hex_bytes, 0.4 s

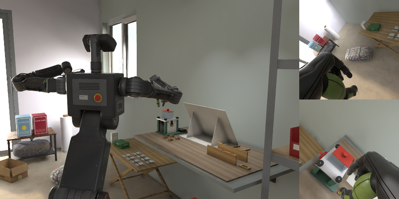R 88 315 1938, -6 100 1, 72 3 69, 19, tips 15 24 124, 15 71 125, 6 43 74, -10 40 66, -21 39 59. L -550 218 1808, 0 100 1, 11 1 -99, 9, tips 15 -29 124, 15 -64 125, 7 -44 74, -10 -40 66, -22 -39 60. Base. Camera 571, 0 14 99, 100 0 0

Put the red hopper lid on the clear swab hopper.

7AF61D8038087F2734CF7800800800800800800800800800800800800800800800800800800800800800E75800800800800800800800800800800800800800800800800800800
